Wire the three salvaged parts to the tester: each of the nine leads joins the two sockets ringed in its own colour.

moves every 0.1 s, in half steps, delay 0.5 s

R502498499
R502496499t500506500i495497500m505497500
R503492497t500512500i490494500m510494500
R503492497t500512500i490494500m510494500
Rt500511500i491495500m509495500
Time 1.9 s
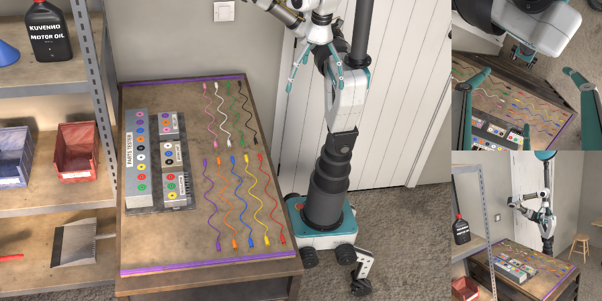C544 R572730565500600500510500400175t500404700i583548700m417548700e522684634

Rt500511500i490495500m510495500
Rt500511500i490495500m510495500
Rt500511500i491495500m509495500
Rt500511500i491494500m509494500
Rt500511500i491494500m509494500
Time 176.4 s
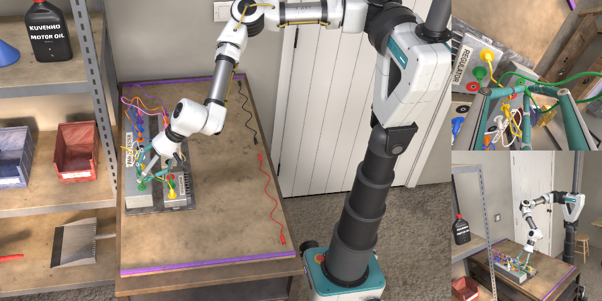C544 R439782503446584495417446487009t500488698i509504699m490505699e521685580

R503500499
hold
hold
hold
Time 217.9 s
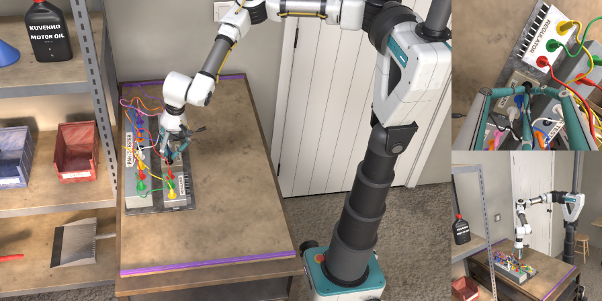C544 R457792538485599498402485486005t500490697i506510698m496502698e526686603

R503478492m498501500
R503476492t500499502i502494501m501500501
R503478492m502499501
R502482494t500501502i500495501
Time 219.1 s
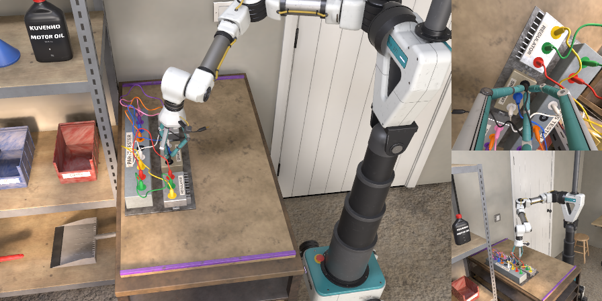C544 R457787537486599498402486486008t500488700i508505700m492504700e526684603

R508526503t500510497i487492495m513492495e501510498
R508532503t500511496i486491494m514491494
R508536503
R509538503
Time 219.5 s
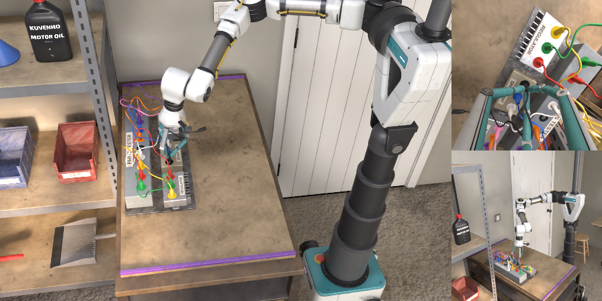C544 R457788537486599498402485486004t500489699i507505699m495503699e526684603

hold
R508534503
hold
hold
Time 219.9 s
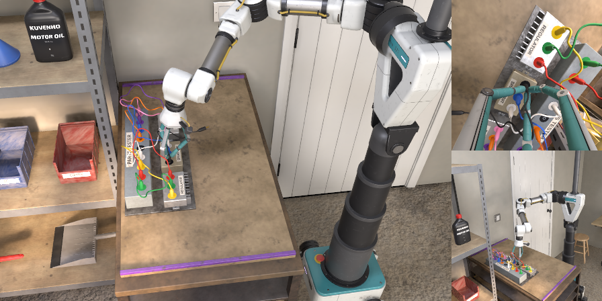C544 R457788537485599498402484486004t500491698i507506699m495505699e526684603

R504510499
R502494501t500509498i487489495
R503492499t500504499i493492497m507494497
R503490499t500494500i504499499m495501499
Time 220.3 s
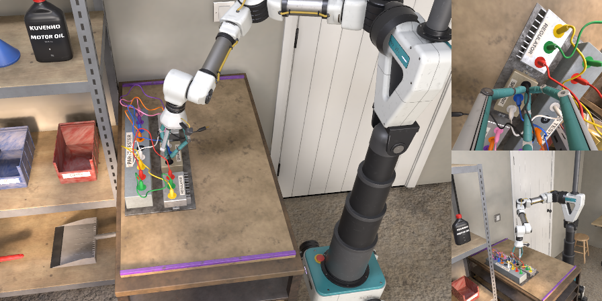C544 R457790538484599498402484486005t500492698i507508699m495505699e526685603

R504488499t500488501i511504500m487507501
R506480500t500487501i512505500m485507501
R513462500i510505501m489506501
R520444503t500498500i504502500m496502500e506470524
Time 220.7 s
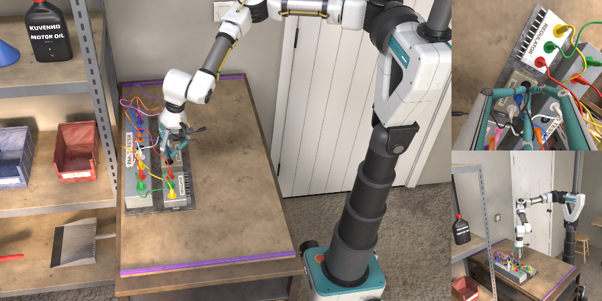C544 R457789538485599498402485486004t500491698i507507699m495504699e526685603

R543428516501496498500e514456543
R564424536500490494500e527454567
R584444562503476486500i499500500m501500500e534462581
R588474585506462479500e538478578
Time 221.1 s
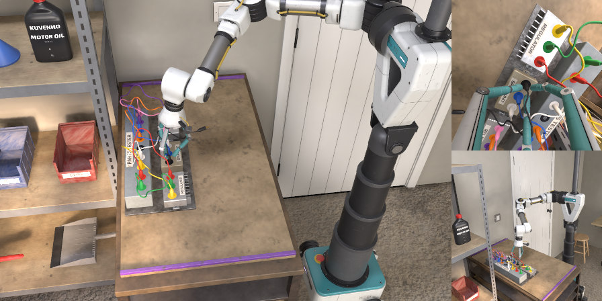C544 R457787538486599498402486486029t500478699i518510699m482510699e526683604

R574502606510448472500e531492560
R551518618514440469500t500502500i499499500m502499500e522500540
R527530625516436468500t500504500i497498500m504498500
R512538624520436469500t500504500m504498500
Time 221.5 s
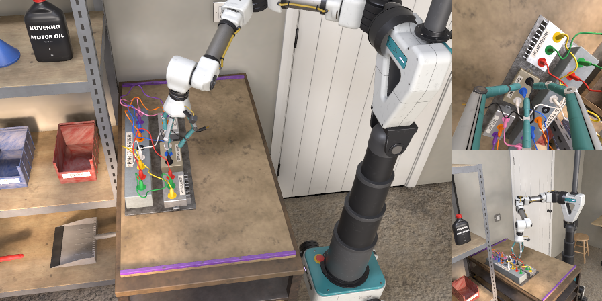C544 R464776542487599498402487482033t500478699i520511699m480511699e530676614

R507552609520444473500t500503500i497498500m503498500
R506562587518452479500t500502499i497499499m503498499
R507568556514466486500t500507498i492496498m508495497
R506562530509478493500t500499500i500500501m500499500e489528479
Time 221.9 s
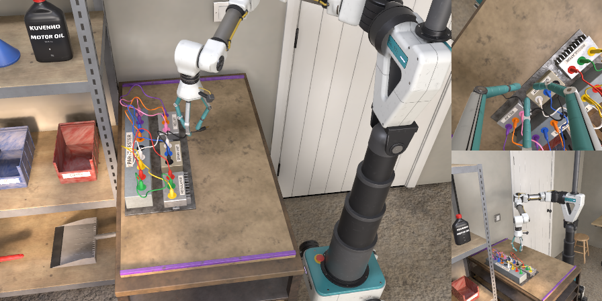C544 R477776561503600502412504454030t500479699i519511699m482511699e535674623

R507542511t500502500i497498500m503498500
Rt500497502i503502502m496502502
R503502499502498501500t500499501
Rm497502501
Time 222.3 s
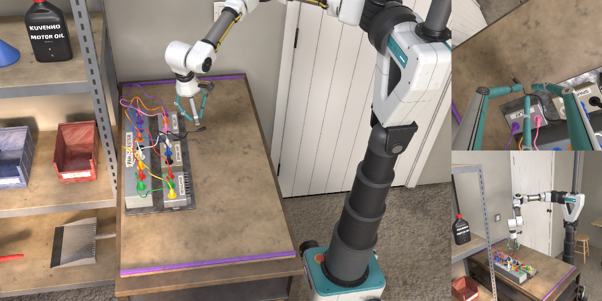C544 R479786580515598516433522429021t500483699i515509698m486508699e534679622

R503498499
hold
hold
hold
